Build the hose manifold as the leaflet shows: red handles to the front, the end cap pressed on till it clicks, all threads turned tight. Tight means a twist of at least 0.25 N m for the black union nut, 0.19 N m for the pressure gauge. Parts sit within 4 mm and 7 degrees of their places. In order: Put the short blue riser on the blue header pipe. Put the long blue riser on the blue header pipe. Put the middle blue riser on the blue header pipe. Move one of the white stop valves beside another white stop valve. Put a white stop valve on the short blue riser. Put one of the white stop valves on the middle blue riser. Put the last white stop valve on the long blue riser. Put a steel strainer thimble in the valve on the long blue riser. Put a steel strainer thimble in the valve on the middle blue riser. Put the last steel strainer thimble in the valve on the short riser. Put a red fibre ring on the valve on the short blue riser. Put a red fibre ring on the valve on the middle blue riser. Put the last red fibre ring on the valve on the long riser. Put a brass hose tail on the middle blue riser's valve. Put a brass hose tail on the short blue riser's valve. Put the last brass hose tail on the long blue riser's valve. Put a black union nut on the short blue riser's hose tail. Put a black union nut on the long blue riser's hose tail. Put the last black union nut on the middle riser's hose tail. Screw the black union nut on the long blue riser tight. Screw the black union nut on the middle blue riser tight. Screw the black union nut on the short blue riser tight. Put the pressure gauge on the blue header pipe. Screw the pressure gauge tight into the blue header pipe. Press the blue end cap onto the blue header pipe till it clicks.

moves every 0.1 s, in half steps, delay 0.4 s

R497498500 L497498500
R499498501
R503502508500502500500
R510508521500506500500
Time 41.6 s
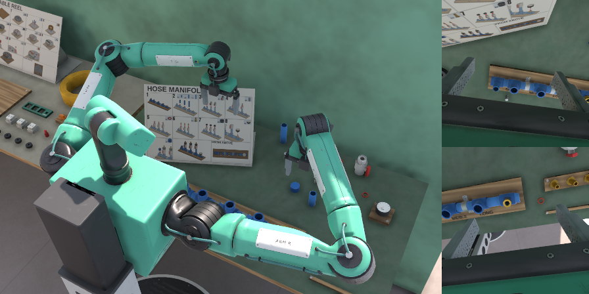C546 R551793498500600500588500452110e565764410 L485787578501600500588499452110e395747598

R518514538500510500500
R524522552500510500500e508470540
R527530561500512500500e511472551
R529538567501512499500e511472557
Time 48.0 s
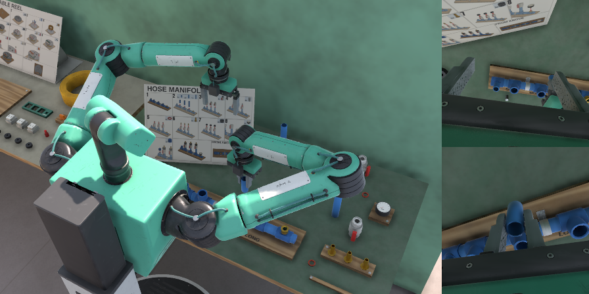C546 R498833531500600500578500437024e566752477 L485787578501600500588499452110e395747598

R435484503
R463492503
R487496501
R499498499
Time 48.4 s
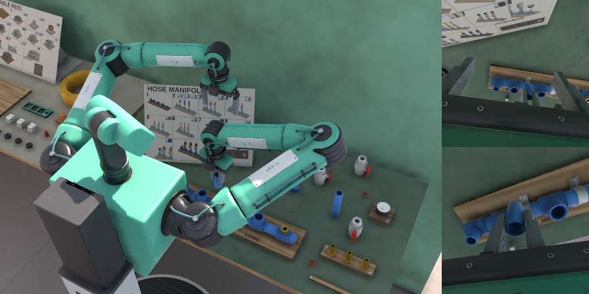C546 R477828532500600500578500438024e555745496 L485787578501600500588499452110e395747598

hold
hold
hold
hold
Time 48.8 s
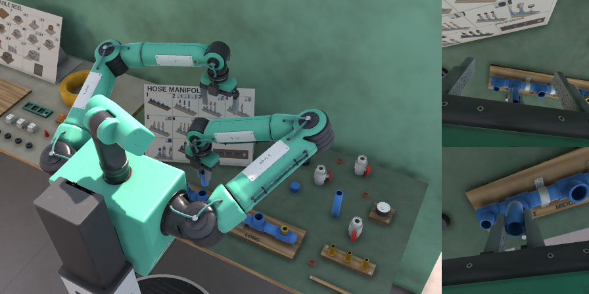C546 R470827533500600500578500438024e552744500 L485787578501600500588499452110e395747598

R500500500
hold
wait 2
R492504486
R485510473
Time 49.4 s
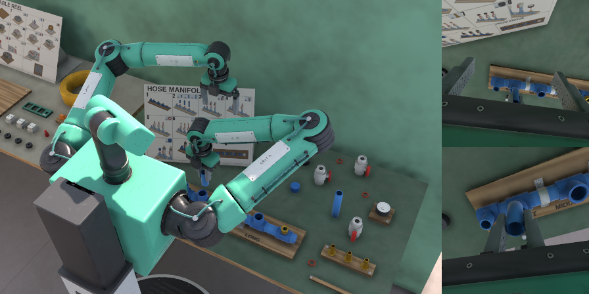C546 R470827533500600500578500438024e552745500 L485787578501600500588499452110e395747598

R482514473
R486518480
R492520489
R497518494
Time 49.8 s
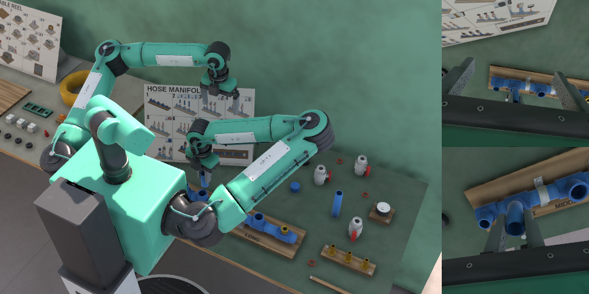C546 R469829530500600500578500438024e552745501 L485787578501600500588499452110e395747598

R500520497e499510507
R499524499e499512510
R499528499e497516511
R499526499
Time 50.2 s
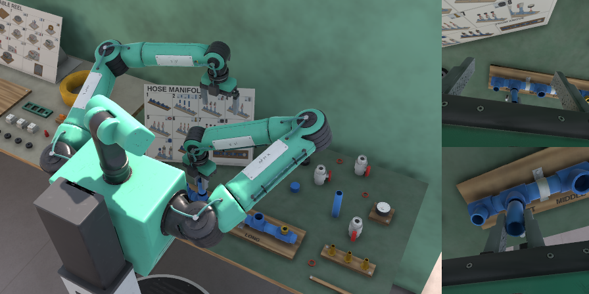C546 R467833528500600500578500438024e551747504 L485787578501600500588499452110e395747598

R499514499
hold
hold
hold
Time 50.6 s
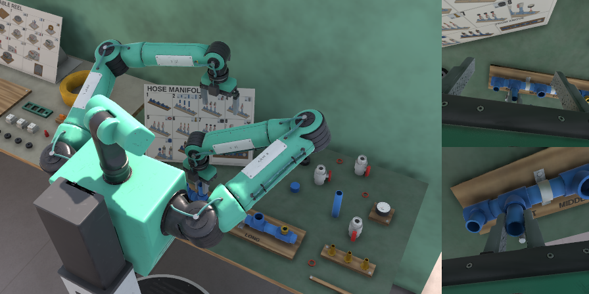C546 R467839528500600500578500438024e550750506 L485787578501600500588499452110e395747598

R499502499500500500518
hold
hold
hold
hold
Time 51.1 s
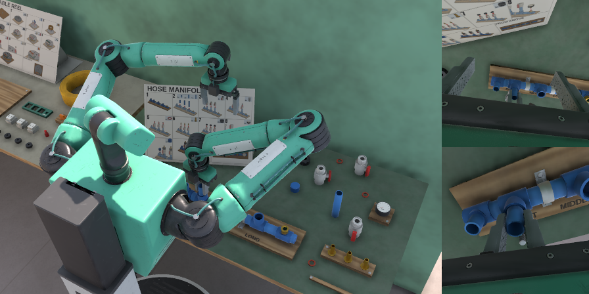C546 R467839528500600500578500438024e550750506 L485787578501600500588499452110e395747598

hold
R499494499
R499472499
R499448499
R499432499
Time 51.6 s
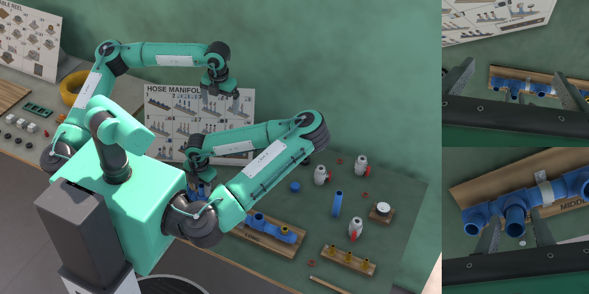C546 R467839528500600500578500438042e550750506 L485787578501600500588499452110e395747598

R499428499
R497434500e500464475
R497450500e499472482
R499472499
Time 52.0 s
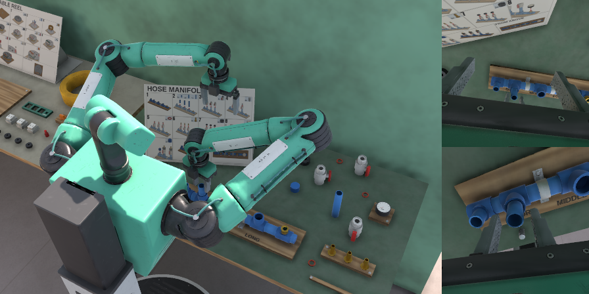C546 R467830528500600500578500438042e551745502 L485787578501600500588499452110e395747598

R499490499
hold
hold
hold
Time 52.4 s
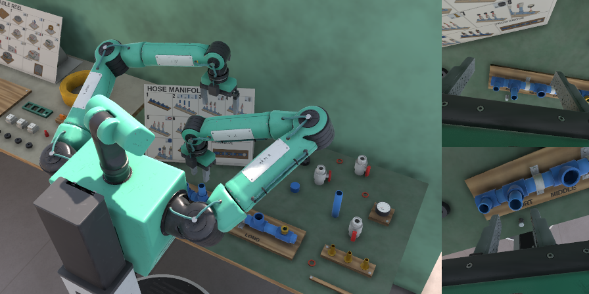C546 R467819528500600500578500438042e551739498 L485787578501600500588499452110e395746598

B499494500
B498483500
B498471500
B497461500
B495452500
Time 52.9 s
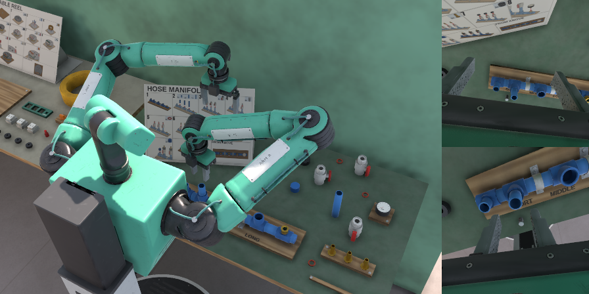C546 R468819528500600500578500438042e552739497 L485787578501600500588499452110e396746598

B494444500
R499498496500500500500 B494439500
B494436500
B494434500
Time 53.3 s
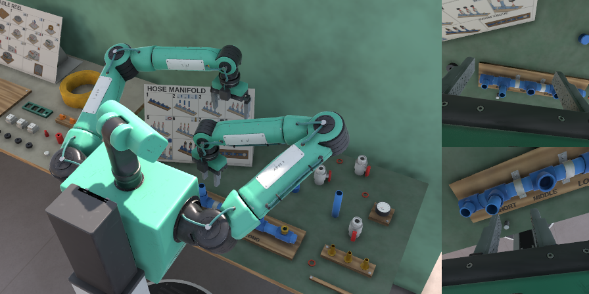C546 R481819518500600500578500438042e565739488 L499787569501600499588499452110e410746589

B494436500
B495440500
B495446499
B496455499
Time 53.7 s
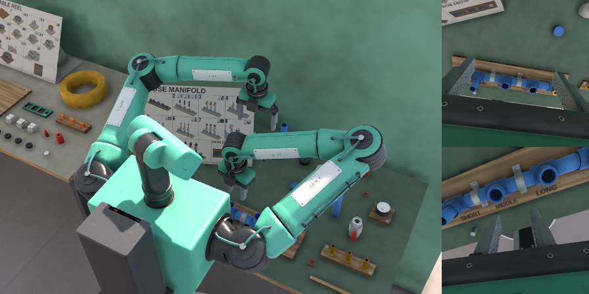C546 R504819503500600500578500438042e588739473 L522787553501600500588499452110e432746573

B497465500
B498475500
B499487500
hold
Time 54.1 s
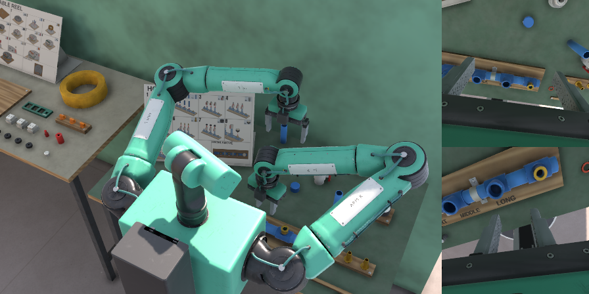C546 R524819489500600500578500438042e607739460 L542787540500600500588500452110e452747560

hold
hold
hold
R506500500500500500514 L500500500500500500460
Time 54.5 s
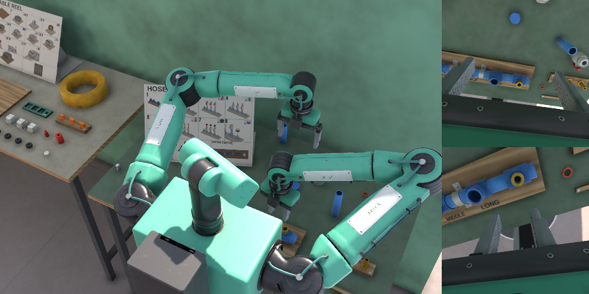C546 R530819486500600500578500438042e613739456 L548787536501600500588499452110e457747556

R524502513 L496514524501498501460
R547506530 L493530552501496501460
R569508544 L494544574500494500480
R585510551e540532452 L494552588500494500500
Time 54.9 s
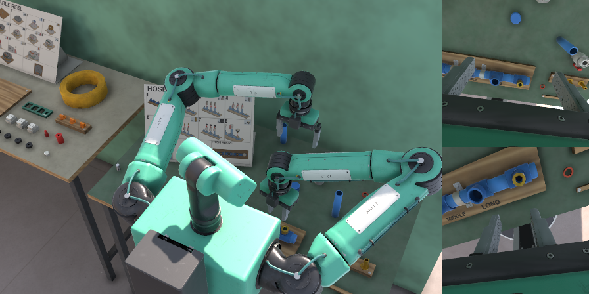C546 R530819486500600500578500438050e613739456 L547787536501600500588499452097e457747556

R592510553e533526453 L491554590500494500500
R590510554501500499500e528526460 L491554590500494500500
R590510554e523528469 L493554592503494500500
R592512555e518526476 L493554592503494500500
